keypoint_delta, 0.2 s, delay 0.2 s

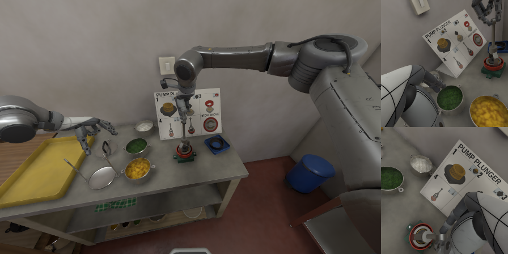R -32 345 457, 10 94 -33, -27 35 90, 5, tips 16 35 134, 17 64 136, 7 47 80, -11 43 71. L -360 382 358, 23 97 -8, -34 0 -94, 102, tips 9 8 133, 25 -110 136, 7 -111 135, -11 -43 71. Base. Camera 605, 0 65 76, 100 0 0

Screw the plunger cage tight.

R534501495419501514452498502t503527489i505470486m500500496r500500497 L500500500499500495502500504t500500500i500500500m500500500r500500500 B500500500
